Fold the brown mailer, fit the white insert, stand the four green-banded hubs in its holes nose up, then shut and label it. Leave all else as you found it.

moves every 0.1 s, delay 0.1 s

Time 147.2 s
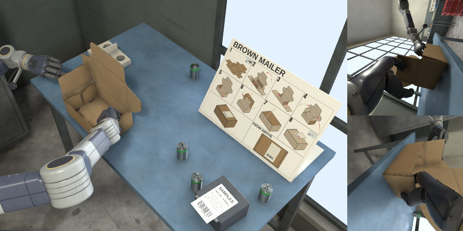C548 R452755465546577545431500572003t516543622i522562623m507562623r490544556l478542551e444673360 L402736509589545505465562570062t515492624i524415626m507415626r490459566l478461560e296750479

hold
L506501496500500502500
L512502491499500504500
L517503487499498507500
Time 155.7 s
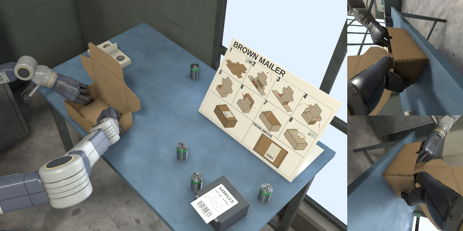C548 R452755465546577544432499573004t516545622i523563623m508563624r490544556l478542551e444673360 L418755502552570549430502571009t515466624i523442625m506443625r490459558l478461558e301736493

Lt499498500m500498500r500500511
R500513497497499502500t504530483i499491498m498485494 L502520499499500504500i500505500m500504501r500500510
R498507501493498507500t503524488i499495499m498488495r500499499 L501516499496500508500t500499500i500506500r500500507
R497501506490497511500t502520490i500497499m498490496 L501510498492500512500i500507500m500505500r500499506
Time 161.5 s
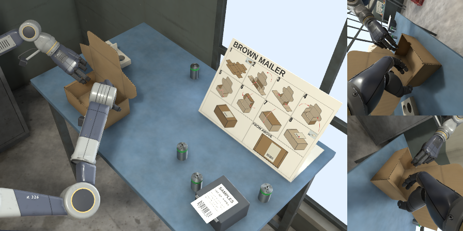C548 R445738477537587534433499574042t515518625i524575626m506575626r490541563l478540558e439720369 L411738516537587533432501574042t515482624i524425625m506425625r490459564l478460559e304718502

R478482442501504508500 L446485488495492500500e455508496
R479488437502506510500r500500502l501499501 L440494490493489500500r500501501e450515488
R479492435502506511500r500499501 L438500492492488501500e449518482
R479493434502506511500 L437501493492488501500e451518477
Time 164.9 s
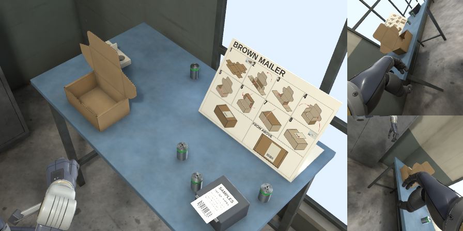C548 R432724393503593538465466587042t515518625i524575626m506575626r490540566l479539560e418750321 L328734509520597515403518514041t515482624i524425625m506425625r490460566l478460559e271744462

B556475502
B558474501
B557475501
B554476502
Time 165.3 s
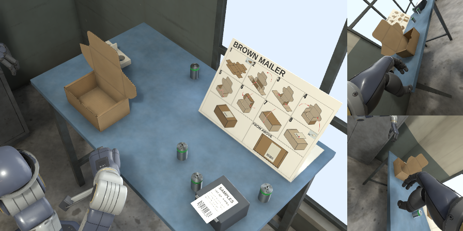C548 R459724403503593538465466587042t515518625i524575626m506575626r490540566l479539560e444750330 L354734517519597515402518513041t515482624i524425625m506425625r490460566l478460559e297744471

B548478502
B541481501
B532486500
B522490500
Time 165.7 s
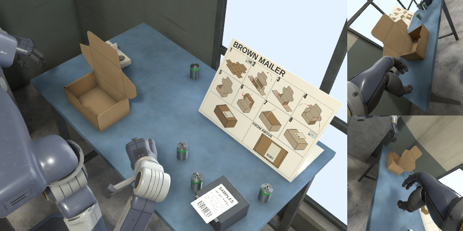C548 R478724409503593538464466587042t515518625i524575626m506575626r490540566l479539560e464750337 L373734524519597515402517513041t515482624i524425625m506425625r490460566l478460559e316744477

B511495501
hold
hold
hold
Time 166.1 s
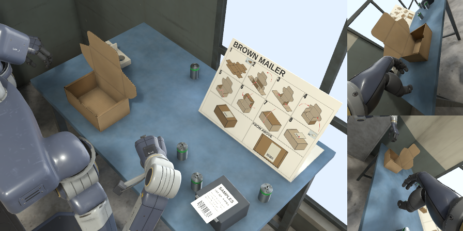C548 R480724410503593538464466587042t515518625i524575626m506575626r490540566l479539560e467750338 L374734524520597515402518512041t515482624i524425625m506425625r490460566l478460559e318744478

hold
hold
hold
hold
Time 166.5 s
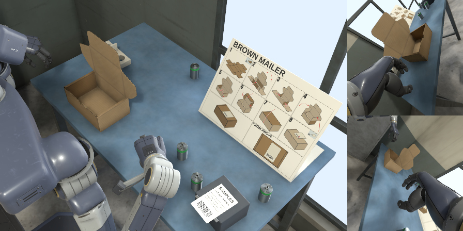C548 R481724411503593538464466587042t515518625i524575626m506575626r490540566l479539560e467750338 L375734525519597515402518513041t515482624i524425625m506425625r490460566l478460559e318744478

L500500500
L507500508501503500500t500495500i500504500m501504500
L516500518502506501500
L526500532503510501500m500504500
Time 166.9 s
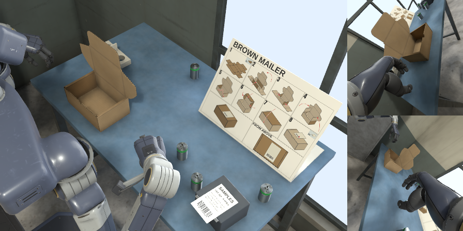C548 R481724410503593538464466587042t515518625i524575626m506575626r490540566l479539560e467750338 L379734529519597515403517517035t515478624i524428625m507428625r490460566l478460559e319742482

L534500542503513502500t501496499e510477545
L538500545504514502500t502484496i499507499m499507498r500499498l501500498e516473549
L540500544505515502500t500496499i500502500m500502499r500499500l501500500e522473547
L544501541506516501500t501487497i499507499m500507498r500500498l501500499e529473545
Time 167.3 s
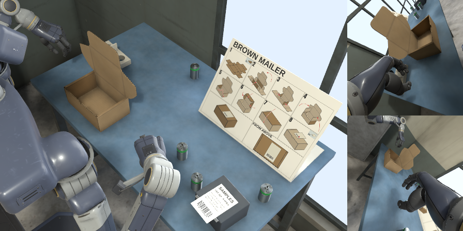C548 R481724411503593538464466587042t515518625i524575626m506575626r490540566l479539560e467750338 L395734548520597515408513538019t516467622i523433624m506433624r490459565l479460558e326731503

L547503537506517501500t499509503i501497501m501497502r500500501l500500501e535473541
L550505533506517502500t499509502e541473537
L551506528506518502500r500500502
L549508523506519502500
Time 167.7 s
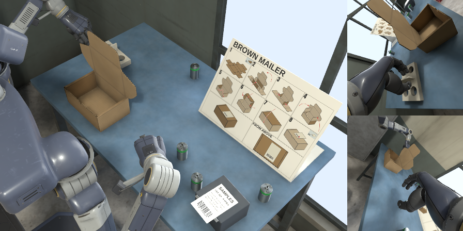C548 R481724411503593538464466587042t515518625i524575626m506575626r490540566l479539560e467750338 L420737564522596517424506565030t515476624i524431625m507430626r490460566l479460559e345719520

L543511519506518502500
L527512512505513501500
L512512505503508501500
L502507501
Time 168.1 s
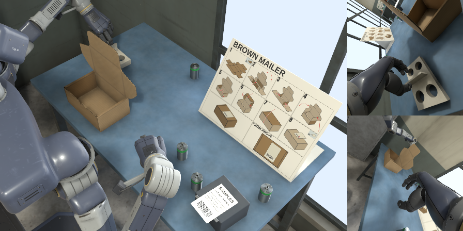C548 R481724411503593538464466587042t515518625i524575626m506575626r490540566l479539560e467750338 L430742569522596518436501577031t515476624i524430625m507430626r490460566l479460559e360713525

hold
L499500499
hold
L500501499t500496500i500504500m500505499
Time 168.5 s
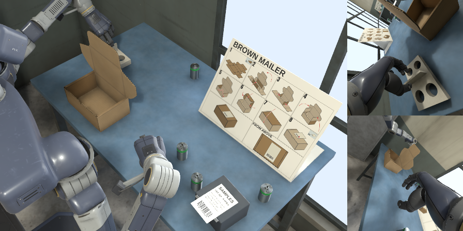C548 R481724410503593538464466587042t515518625i524575626m506575626r490540566l479539560e467750338 L430743569522596518436500577031t515476624i524430625m507430626r490460566l479460559e360713525

L500507499t500495500i500505500m500506499
L500513498i500505500m500506500
L500516499t500496500i500505500m500505500
L500515500t500497500i500505500m500505500
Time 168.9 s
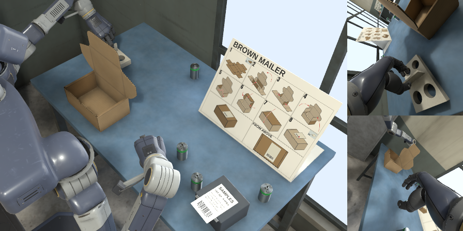C548 R481724411503593538464466587042t515518625i524575626m506575626r490540566l479539560e467750338 L430748569522596518436500577019t515471624i524436625m507437625r490460566l479460559e360716524

L500511499t500497500i500505500m500505500e498503498
L500507499t500497500i500505500m500505500
L499503499t500496500i500506500m500505500
Lt500496500i499506500m500505500
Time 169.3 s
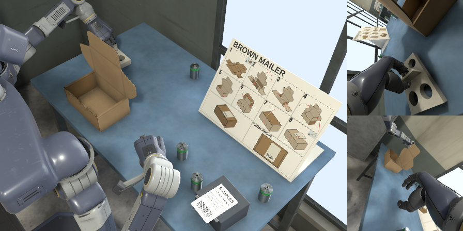C548 R481724411503593538464466587042t515518625i524575626m506575626r490540566l479539560e467750338 L430752569522596518436500577009t515467624i524443626m507444625r490460566l479460559e360717524

Lt500496500i499506500m500505500
Lt500496500i500505500m499505500
Lt500497499i500502499m499502499
Lt501489496i498505497m499505497r500500498l500500499
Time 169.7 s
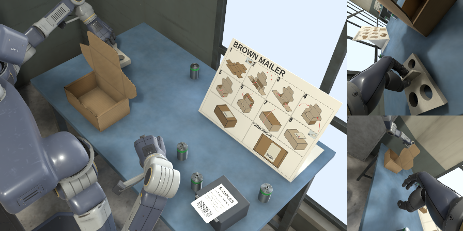C548 R481724410503593538464466587042t515518625i524575626m506575626r490540566l479539560e467750338 L430752569522596518436500577003t515466625i524448626m506447626r490460566l479460559e360717524

Lt502481493i497508496m499508495r500500497l500500497
Lt503479492i498510496m499509495r500500497l501500497
Li498511496r500500497
Lm500509495r500500497l501499498
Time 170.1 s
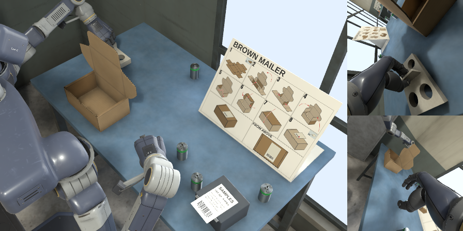C548 R481724411503593538464466587042t515518625i524575626m506575626r490540566l479539560e467750338 L430752569522596518436500577001t515463624i524448626m505448625r490460563l479460556e360717524

Lt502480492r500500497l500500498
Lr500500497l500500498
L500498499r500499497l500500498
L499495499501500500500
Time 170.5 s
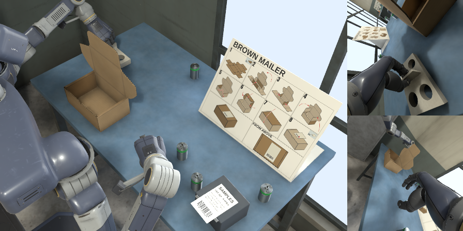C548 R481724411503593538464466587042t515518625i524575626m506575626r490540566l479539560e467750338 L430751569522596518436500577001t515463624i524448626m506448625r490459559l479460553e360717524

L497490499r500499498l500499498
L490482499
L482476497r500499498
L469474495500499500500
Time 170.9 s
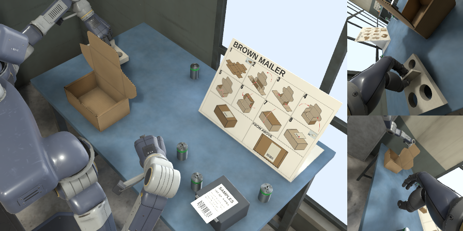C548 R481724411503593538464466587042t515518625i524575626m506575626r490540566l479539560e467750338 L425743568522596519436499577001t515463624i524448626m506448625r490458557l478459552e356715524

L458474493500498500500
L453477491499497500500r499499499l500499499e465498491
L452480488499496500500e463499488
L453483483500496500500e457496484
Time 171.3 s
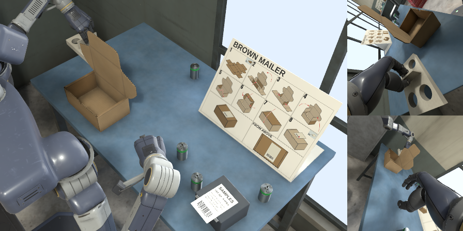C548 R480724411503593538464466587042t515518625i524575626m506575626r490540566l479539560e467750338 L406735565522596520433500574001t515463624i524448626m506448625r490458556l478458551e341715520

L455485477e452489480
L458486470499499500500e452487475
L462487464e455488471
L470489461e462491471
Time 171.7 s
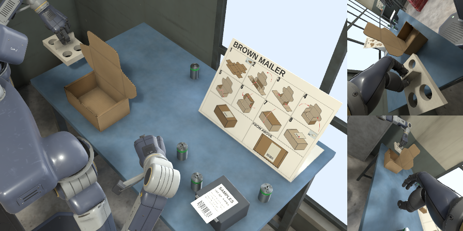C548 R480724411503593538464466587042t515518625i524575626m506575626r490540566l479539560e467750338 L388729553521595521431500572001t515463624i524448626m506448625r490457556l478458551e320710509

L480490460e472498474
L497490458e483504481
L513491457e491506488
L525493457e497504495
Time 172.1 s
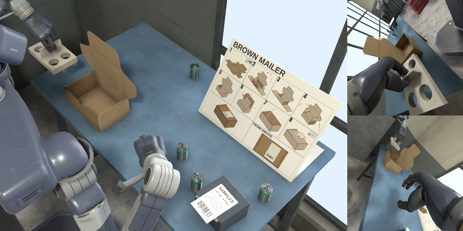C548 R481724411503593538464466587042t515518625i524575626m506575626r490540566l479539560e467750338 L385725535521596521431500572001t515463624i524448626m506448625r490457556l478458551e311711500

L532496458e502503501
L537498459e509506508
L539499461e515507514
L540500463e517502517
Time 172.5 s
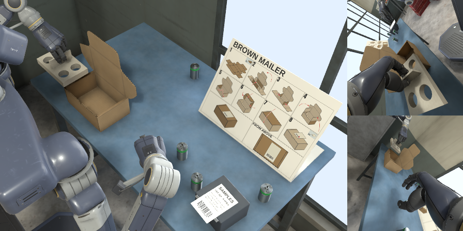C548 R481724410503593538464466587042t515518625i524575626m506575626r490540566l479539560e467750338 L401724517521596521431499572001t515463624i524448626m506448625r490457556l478458551e315713503

L540501464e519497519
L538502466e520494520
L536503471e523493521
L533505479e525494520
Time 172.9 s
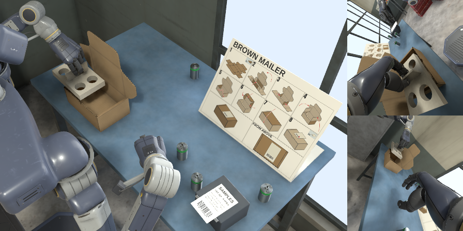C548 R481724410503593538464466587042t515518625i524575626m506575626r490540566l479539560e467750338 L418725503521596520431500572001t515463624i524448626m506448625r490457556l478458551e324710512

L529506485e524496517
L521505490e517498511
L513503494
L505501497
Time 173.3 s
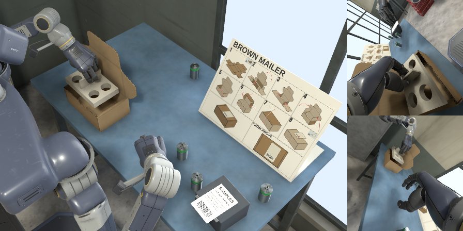C548 R481724411503593538464466587042t515518625i524575626m506575626r490540566l479539560e466749338 L428727498521596520431500572001t515463624i524448626m506448625r490457556l478458551e332708518

hold
hold
hold
L500504500499500499500
L500510499498500498500
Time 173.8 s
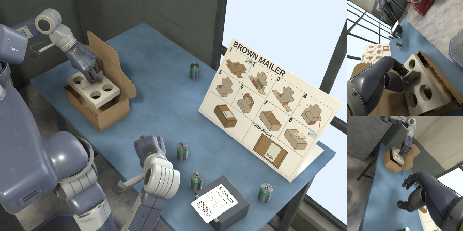C548 R481724410503593538464466587042t515518625i524575626m506575626r490540566l479539560e466750338 L428728498522596520431501572001t515463624i524448626m506448625r490457556l478458551e332709518

L500518499498501497500i497511495
L500525499498501498500
L500529499e494520489
L499529499e494516489
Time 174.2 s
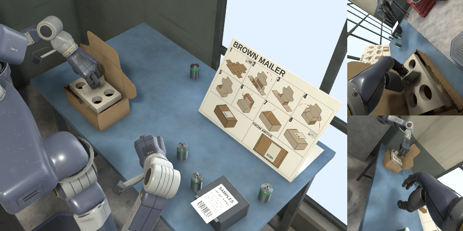C548 R481724410503593538464466587042t515518625i524575626m506575626r490540566l479539560e467750338 L429737498524596517432505573000t515463624i524448625m506448625r490457556l478458551e330718513

L499526499e494514490
L499523499e496513491
L499518500e497510493
L500512500
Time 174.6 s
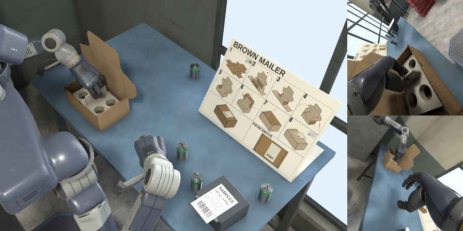C548 R481724410503593538464466587042t515518625i524575626m506575626r490540566l479539560e467750338 L428749498524596517432505573000t515463624i524448625m506448625r490457556l478458551e328724509

L500508499
L499505499
L499502499
hold
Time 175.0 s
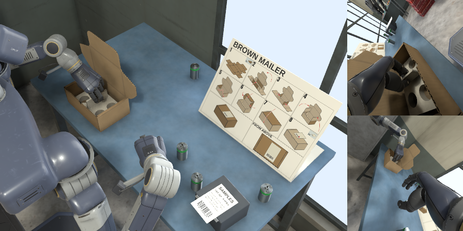C548 R481724410503593538464466587042t515518625i524575626m506575626r490540566l479539560e467750338 L429751498525595517432505573000t515463624i524448625m506448625r490457556l478458551e327725508

hold
L499502500t501490497i499506498m499505498
Lt500499500i500500501m500501500
Lt500501500i500498500m500498500
L499500500t500502500i500497500m500497500
L499494499t500504499i500496499m500496499
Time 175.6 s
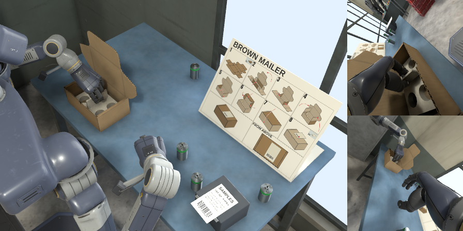C548 R481724410503593538464466587042t515518625i524575626m506575626r490540566l479539560e467750338 L429752498524595517432505573004t514465624i524447626m506446625r490457556l478458551e328726508

L499487499t501508500i501487499m500490500r500501502l500501501
L499481499t501516500i500480498m500483500r500502506l501503503
L499477499t500516500i500479499m500481500r500501505l500501504
L499478499500499500500t500510500i499487500m500487500l501501503
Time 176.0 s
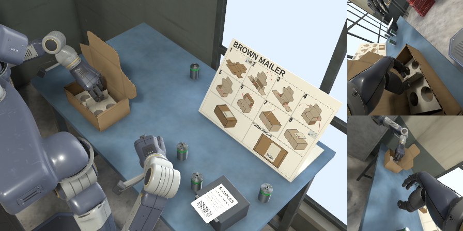C548 R481724410503593538464466587042t515518625i524575626m506575626r490540566l479539560e467750338 L428745498524596517432505573030t515477624i524432625m506432625r490459560l478460553e329722511

L496482501499497499500r500500502l501501505e496491502
L483485509497490499500i500499500r500500502e480494489
L467486517495482498500r500500502l500500504
L453489522495478498500r500500502l500500502
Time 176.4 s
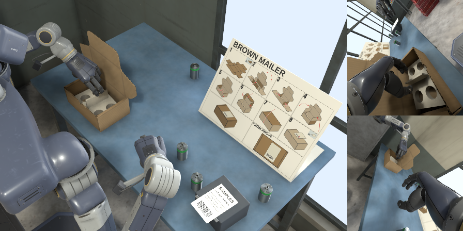C548 R481724411503593538464466587042t515518625i524575626m506575626r490540566l479539560e467750338 L423738500523596516424508565046t515484624i523423625m506423625r490459563l479461558e320720505

L445492526495477498500r500500502e459511445
L443495527495479498500r500500502e471516445
L444496528495482499500e499540456
L444497530496483499500r500501501e525555471
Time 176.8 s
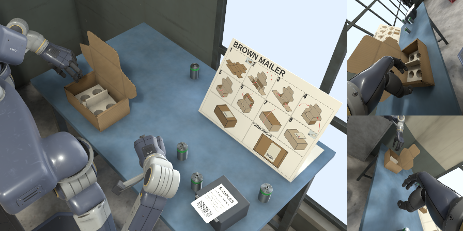C548 R480724410503593538464466587042t515518625i524575626m506575626r490540566l479539560e467750338 L397734514522596516407515533046t515484624i524423625m506423625r490459565l478461560e310731483

L443499529496485500500e530545483
L452501523496488500500e520524493
L466501516497492500500e509510499
L482500509499496501500e503503502
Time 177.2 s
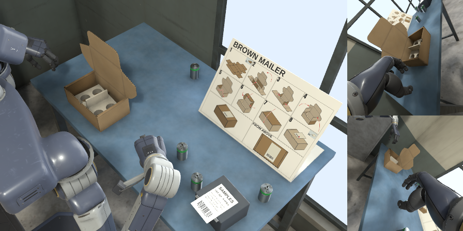C548 R481724411503593538464466587042t515518625i524575626m506575626r490540566l479539560e467750338 L378734523521597515403519515046t515484624i524423625m506423625r490460566l478461560e319745477

L494499503
hold
hold
hold
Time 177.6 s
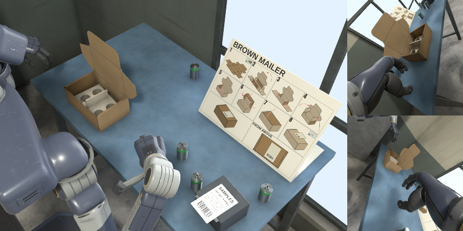C548 R481724410503593538464466587042t515518625i524575626m506575626r490540566l479539560e467750338 L375734525520597515402518513046t515484624i524423625m506423625r490460566l478461560e319744478

R498498501501498500500
R496495505504495499500e503497499
R495491509507491499500e506495498
R493487513509487499500e509493498
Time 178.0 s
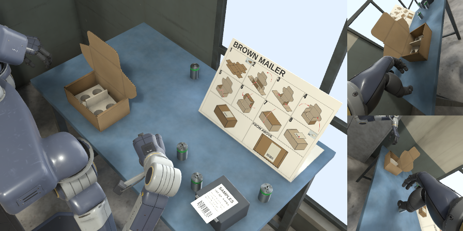C548 R479722413500590543457461582042t515518625i524575626m506575626r490540566l479539560e468749337 L375734525519597515402518513046t515484624i524423625m506423625r490460566l478461560e319744478

R490483516512484498500e512491498
R487479519515483499500e514490497
R486474521518482501500e516488497
R487470523520482503500e518485499
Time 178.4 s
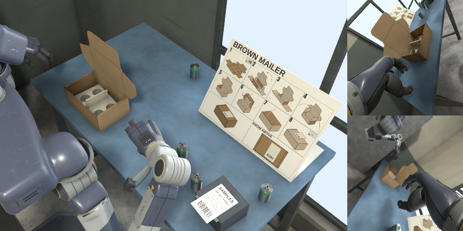C548 R474712422488579560438447558042t515518625i524575626m506575626r490540566l479539560e475743336 L375734525519597515402518513046t515484624i524423625m506423625r490460566l478461560e319744478

R488466524523483505500e520484500
R491462526524486507500e522482502
R497459529524490510500e524479504
R504458533523494512500e526476506
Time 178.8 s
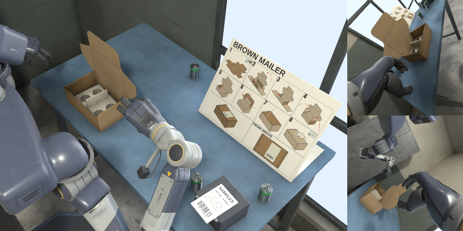C548 R469695435466553578436426522042t515518625i524575626m506575626r490540566l479539560e485734336 L375734525519597515402518513046t515484624i524423625m506423625r490460566l478461560e319744478

R512461538520500515500e526475508
R521465545516506517500e527473512
R528473552510511517500e527471515
R533484559504515517500e527468520
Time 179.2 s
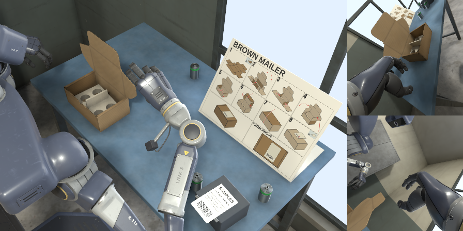C548 R478679455463525589456410507042t515518625i524575626m506575626r490540566l479539560e498721342 L375734525519597515402518513046t515484624i524423625m506423625r490460566l478461560e319744478

R535497563497518516500e525467523 L499500499
R534510564490520513500e523466527
R530520561485521511500e520464530
R525529556481520508500e516466531
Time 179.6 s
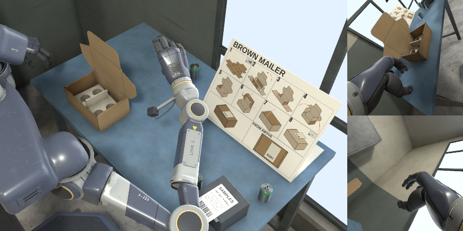C548 R495684486486535593482407532042t515518625i524575626m506575626r490540566l479539560e509705354 L375734525519597515402518513046t515484624i524423625m506423625r490460566l478461560e319745477

R521536549477519505500e513466532
R517540540476517503500
R513541531476516501500e506468533 Le499501501
R510539523476515499500e502468533
